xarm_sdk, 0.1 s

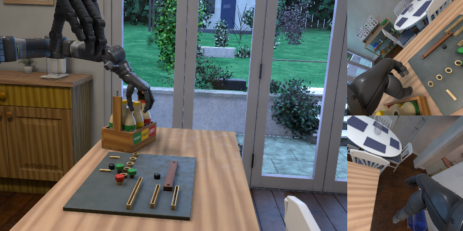R 595 -287 460, 0 0 -100, 94 -34 0, 96, tips 15 -12 123, 21 106 124, 4 106 125, -13 107 122, -28 104 102. L 490 440 195, 1 2 -100, -100 0 -1, 38, tips 15 -20 125, 24 -73 126, 6 -73 125, -10 -41 66, -22 -39 59. Base. Camera 898 -899 494, -19 96 -23, 98 21 4
right.set_servo_cartesian([595.2, -287.0, 460.2, -179.9, 0.2, 70.0])
right.set_gripper_position(850)
right.move_thumb(15.0, -12.0, 123.1)
right.move_index(21.1, 105.6, 124.2)
right.move_middle(4.0, 106.3, 125.3)
right.move_ring(-12.5, 106.7, 121.6)
right.move_little(-28.1, 104.4, 102.2)
left.set_servo_cartesian([490.4, 440.2, 195.0, -179.4, 1.2, -90.1])
left.set_gripper_position(333)
left.move_thumb(15.1, -20.4, 124.7)
left.move_index(24.0, -73.0, 125.8)
left.move_middle(5.7, -73.2, 124.7)
left.move_ring(-10.0, -40.6, 65.7)
left.move_little(-21.7, -39.4, 59.5)
base.move(0.0, 0.0, 0.0)

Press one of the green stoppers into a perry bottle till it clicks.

right.set_servo_cartesian([595.2, -286.8, 460.5, -180.0, 0.2, 70.0])
right.move_thumb(14.9, -12.0, 123.1)
left.set_servo_cartesian([494.6, 390.1, 180.1, -179.8, 0.8, -88.9])
left.set_gripper_position(330)
left.move_thumb(14.7, -20.2, 124.2)
left.move_index(23.9, -72.5, 125.3)
left.move_middle(5.2, -72.8, 124.7)
left.move_ring(-9.9, -40.5, 65.0)
left.move_little(-21.5, -39.5, 59.5)
base.move(0.1, 0.0, 0.0)
